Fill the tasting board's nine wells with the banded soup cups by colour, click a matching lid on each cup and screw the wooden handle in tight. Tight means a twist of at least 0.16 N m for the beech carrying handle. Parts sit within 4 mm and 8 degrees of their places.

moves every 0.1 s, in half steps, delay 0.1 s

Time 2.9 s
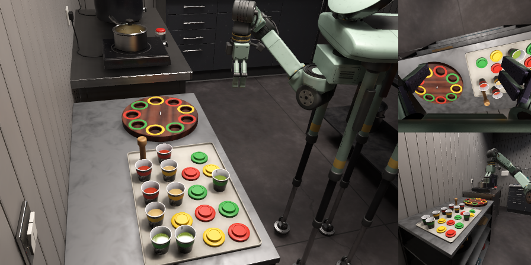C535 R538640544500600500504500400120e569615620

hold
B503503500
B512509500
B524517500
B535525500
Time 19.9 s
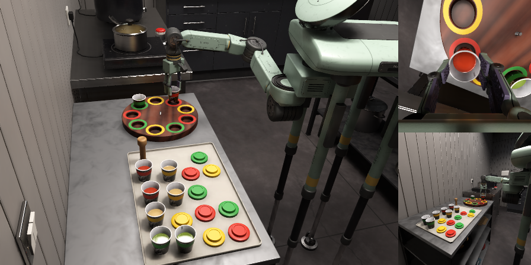C535 R477689614500600500426500432051e565642624

R502526496
R501532499
R500526500
R500516500
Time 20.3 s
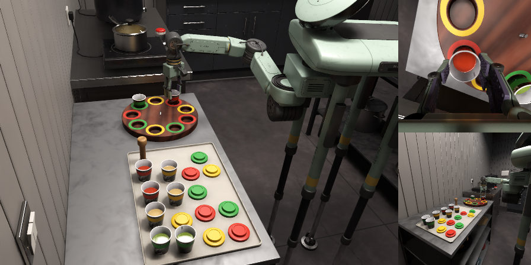C535 R477694613500600500426500432051e566645624

hold
hold
R500500500500500500519
hold
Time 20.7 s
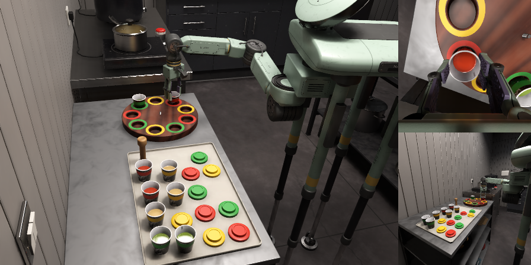C535 R477696613500600500426500432051e566646624

hold
hold
hold
hold
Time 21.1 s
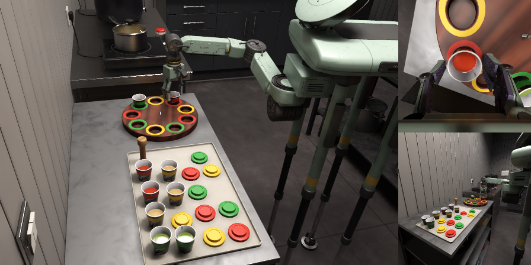C535 R477696613500600500426500432070e566646624

R500498500
R500488500
R500474494
R501462477
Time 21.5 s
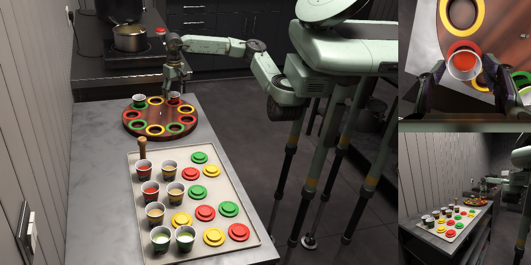C535 R477694613500600500426500432070e566645624

R503458453
R502464424500498500500
R502474402
R502484391
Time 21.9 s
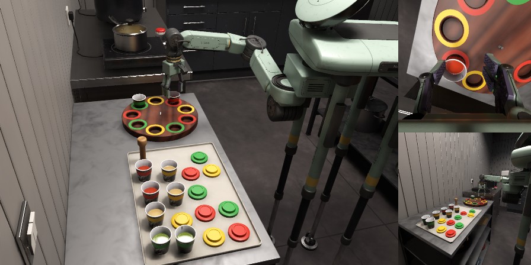C535 R477686600500600501427500432070e564640623

R503494393499498499500
R503498390
R506498390497498500500
R505498391499498501500
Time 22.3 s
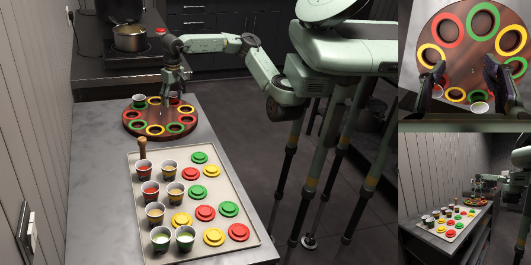C535 R478684576500600501428500431070e557637619

R503500393500498500500e454480472
R502500391499496499500e449478466
R503500390
R505498391
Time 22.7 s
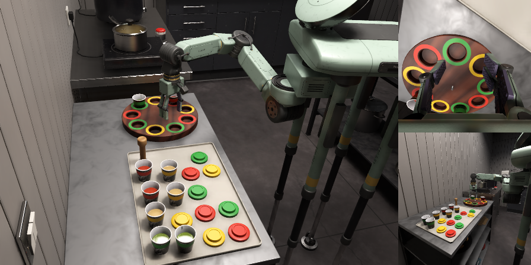C535 R479684552500600501429501429070e547633613

R505498391499498501500
R505500391e429516454
R503500390e427520448
R503500390499498499500
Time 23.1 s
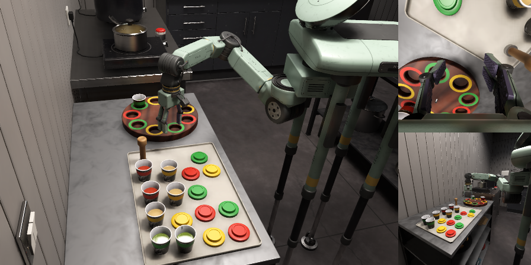C535 R480684528500600500430500429070e533631603

R503500393500496500500
R503504390
R503510393499498501500
R503518401
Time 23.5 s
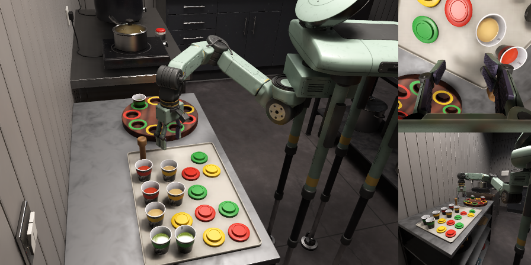C535 R480685504500600501431501428070e519630588

R504526414497498500500
R502530443
R501528475499498501500
R499516493
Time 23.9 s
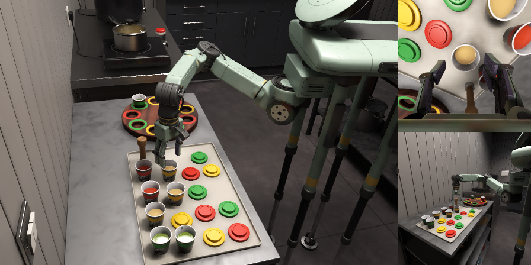C535 R481690488500600500432500427070e510632574

hold
hold
hold
hold
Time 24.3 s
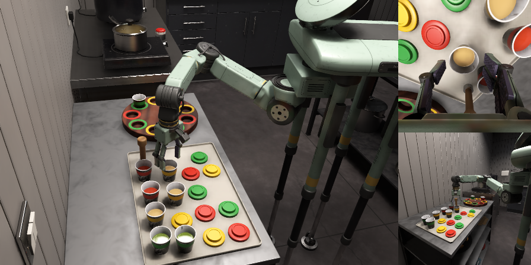C535 R481691488500600500432500426070e510633573

R501514501
R501526501
R500532500
R500530500
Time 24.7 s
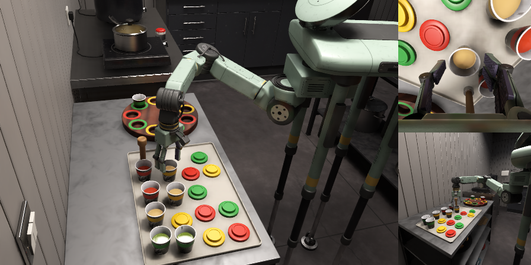C535 R481695488500600500432500426070e509634574

R500518500
hold
hold
R500500500500500500477
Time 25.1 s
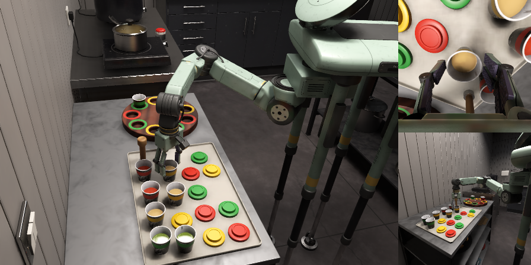C535 R481698488500600500432500426070e509636574

hold
hold
hold
hold
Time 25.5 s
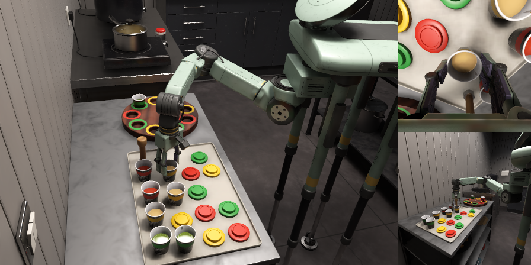C535 R481698488500600500432500426056e509636574

hold
R500498500
R500488503
R501478510
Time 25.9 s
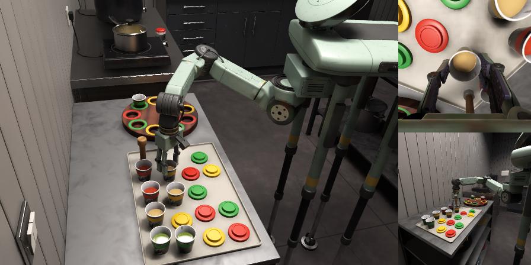C535 R481698488500600500432500426052e509636574

R503474533
R507472560
R507474584
R508482596
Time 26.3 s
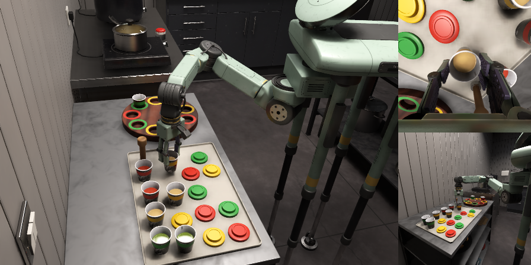C535 R482692497499600500432499426051e513633580

R510490604
R511492605
R511494602
R510496601
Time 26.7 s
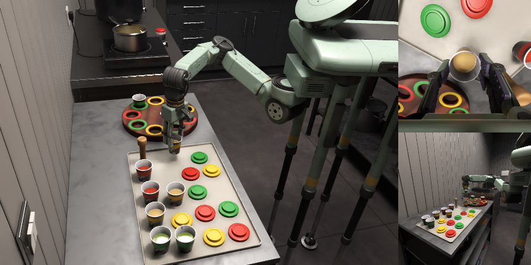C535 R484690520499600499432499426051e525634598

R510496601
R510494604
R510494604e572508548
R511496602
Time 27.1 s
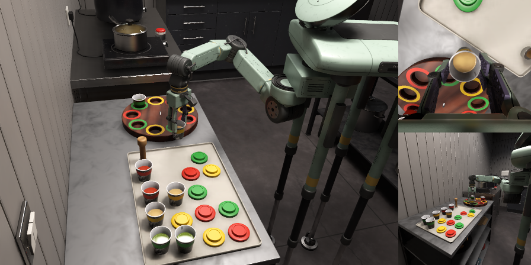C535 R487689543499600499432499426051e541638612

R510496601
R508496602
R510496604
R511494605
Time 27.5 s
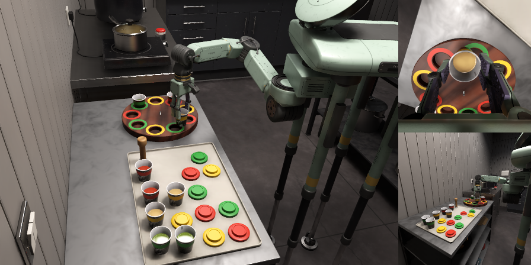C535 R489688565499600499432499426051e557641620

R510496604
R510498601e556492510
R510502595e556476505
R509504582e544484503
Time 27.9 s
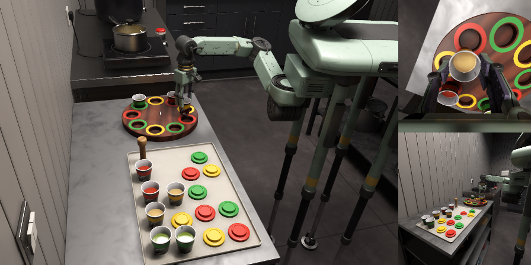C535 R491687588500600499432499426051e571643625

R505508555
R503512530
hold
R500502503
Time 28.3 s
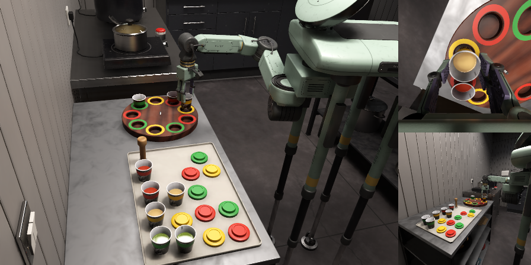C535 R492689598500600500432500426051e577642626

hold
hold
R499512499
R500524500
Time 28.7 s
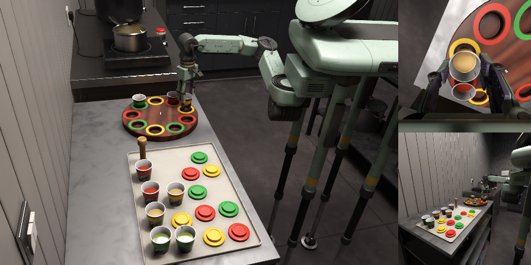C535 R492690598500600500432500426051e578642626

R500528500
R500526500
R500516500
hold
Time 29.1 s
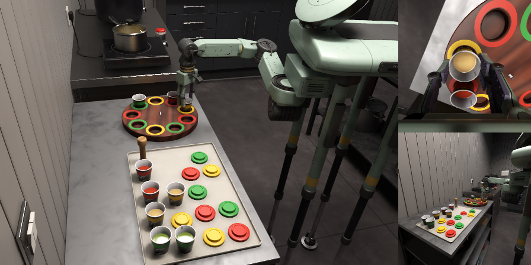C535 R492695598500600500432500426051e578645626

hold
hold
R500500500500500500519
hold
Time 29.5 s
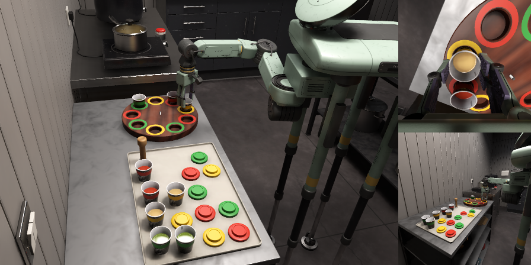C535 R492696598500600500432500426051e578645626

hold
hold
hold
hold
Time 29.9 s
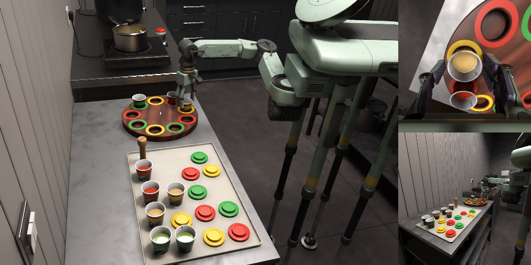C535 R492696598500600500432500426070e578645626

R500492500
R500480500
R500468486
R500460465
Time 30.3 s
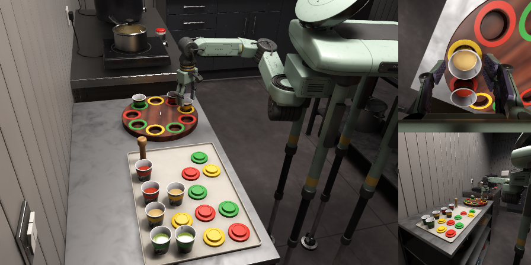C535 R492693598500600500432500426070e578644626

R499462438
R497472412
R498484395
R498494390
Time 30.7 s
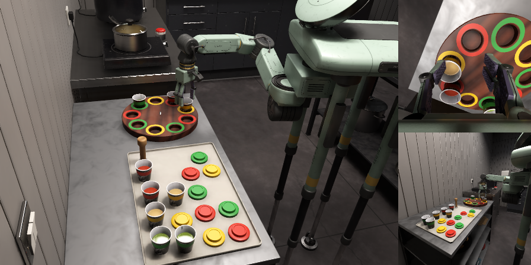C535 R492686583499600500432500426070e573639624

R498500390
R496502391499500499500
R496504388
R496504391e436472464
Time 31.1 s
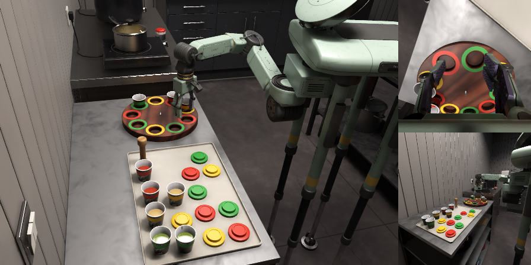C535 R491685558500600501432501426070e560634619

R498504392e425492461
R496502391e415514459
R496504391e418506451
R498502390
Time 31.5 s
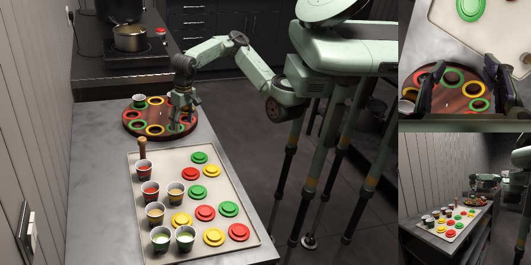C535 R490686534500600500432500426070e543632611

R498502392e421502437
R498504390e414520429
R496504388e425510423
R498504390
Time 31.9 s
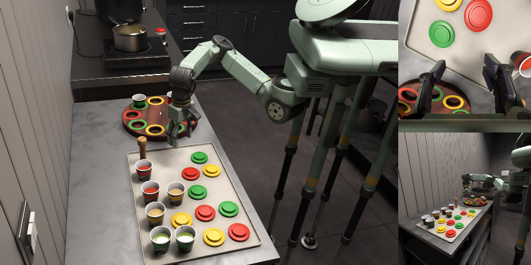C535 R490687510501600500432501426070e524633596

R498502390
R498502390
R496504391
R496504394
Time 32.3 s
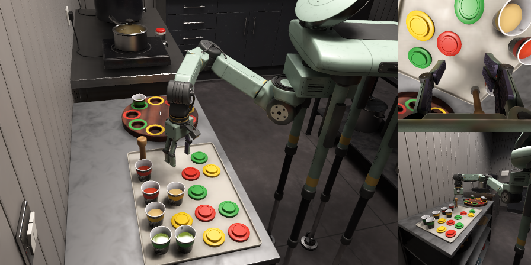C535 R489688486501600501432501426070e511631576

R496506394
R497510401
R497512421
R497514450
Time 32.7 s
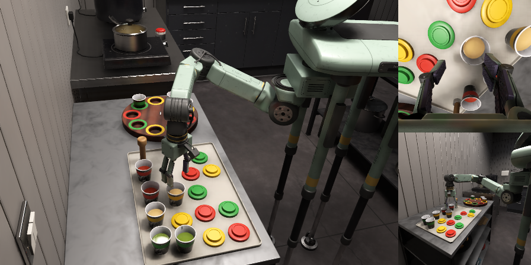C535 R489690464501600501432501426070e504631554

R498512477
hold
hold
hold
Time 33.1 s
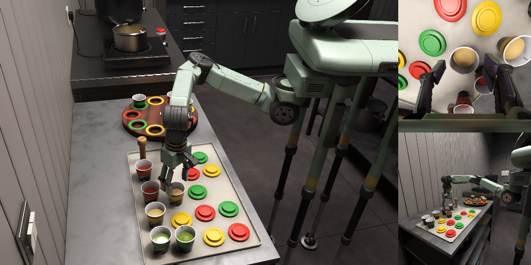C535 R488692459500600500432500426070e502633548

hold
R499512501
R499526501
R500532500
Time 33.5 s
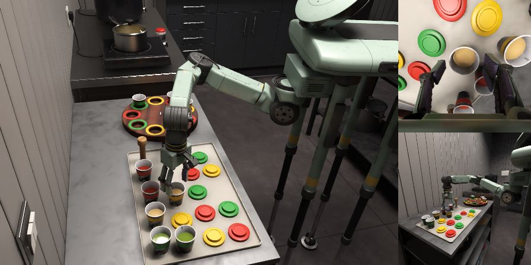C535 R488693459500600500432500426070e502633548

R500528500
R500516500
hold
hold
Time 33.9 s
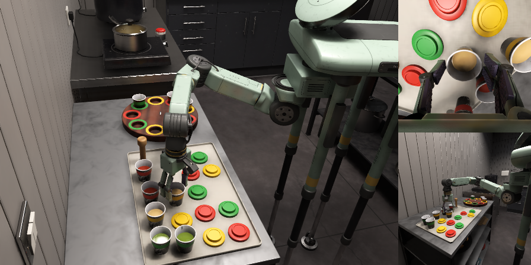C535 R488698459500600500432500426070e502636548

R501500501500500500476
hold
R500500500
hold
hold
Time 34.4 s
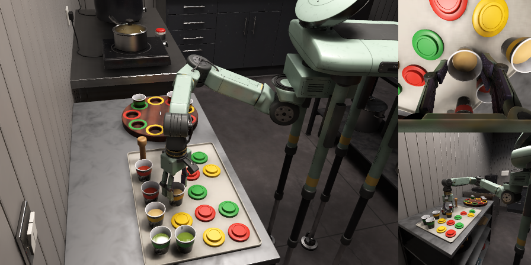C535 R488698459500600500432500426056e502636549

hold
R500498500
R500486500
R500470503
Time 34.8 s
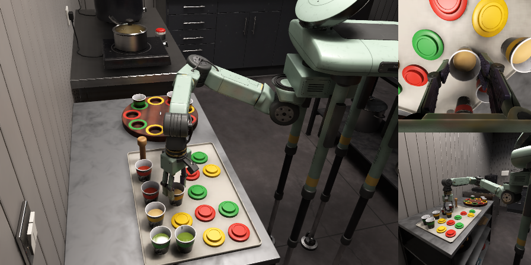C535 R488698459500600500432500426051e502636549

R497446514500506500500
R493428531500512500500e506490524
R488430555500518500500e510494546
R482442577500524500500e519486564
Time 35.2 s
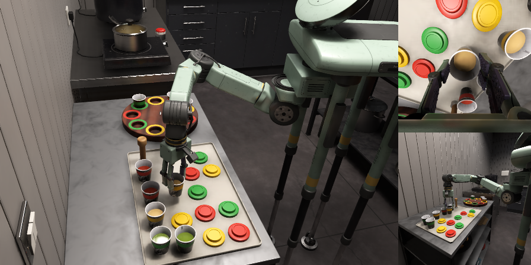C535 R488687462500600500429500429050e503633551

R480460593501526499500
R478476603501526499500
R477492607500526500500
R477502607500526500500
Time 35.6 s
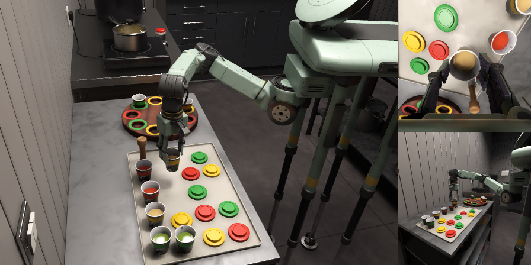C535 R484678482500600500417500444050e508630568

R477506607501526499500
R477506607501526499500
R475504608501526499500
R477504607503524500500
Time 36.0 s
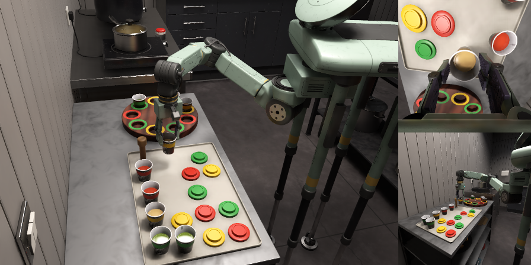C535 R479678506500600499408500462050e518632587

R477506607503524500500
R477506607500526500500
R477504607500526500500
R477504610501526501500
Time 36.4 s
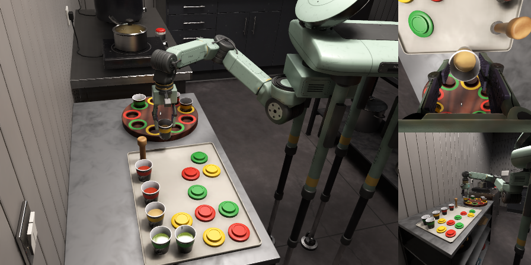C535 R474680529500600499402500480050e528634600

R477506610501526501500e547500538
R477506607501526499500e544490530
R477504607501526499500e540494525
R477504607501526501500
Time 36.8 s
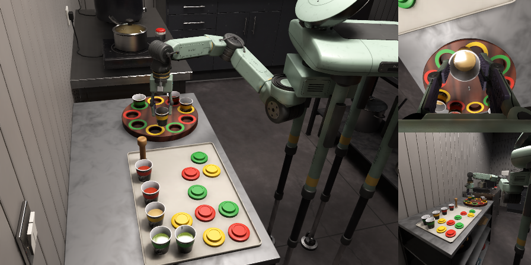C535 R469681554500600500400500500050e539634609

R475504608501526501500
R475506608500526500500
R477506607500526500500
R477506610501526501500
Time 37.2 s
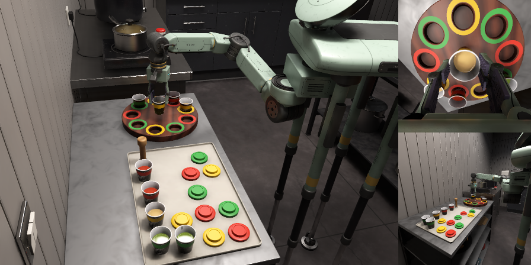C535 R463682577500600499402501520050e545636613

R477508610501526501500
R476510605503526500500
R477516601503526500500
R480522587501526501500
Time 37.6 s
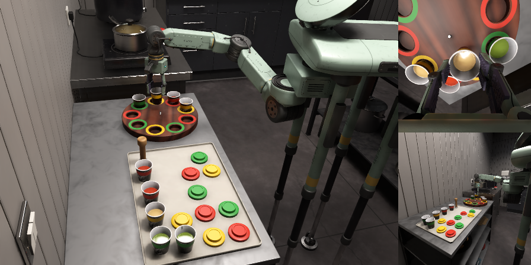C535 R459684601500600499408501539050e546638615

R485524558501520501500
R492522529501514501500
R497514508
R500504503500502500500
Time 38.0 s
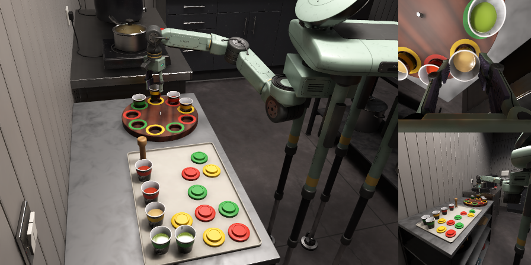C535 R456689615500600500415500553050e545641615

hold
hold
R500512497
R501526499
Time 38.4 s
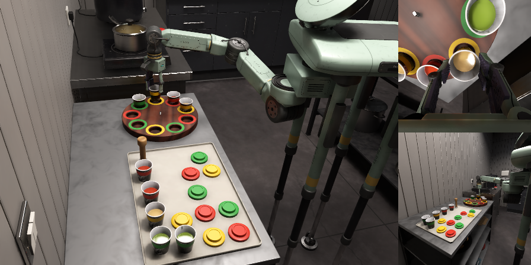C535 R456689615500600500416500554050e545641615

R500532500
R500526500
R499516499
R500506500
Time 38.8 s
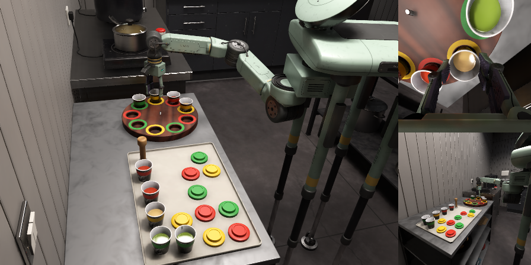C535 R456695615500600500416500554050e545644616

hold
hold
R500502500500500500519
hold
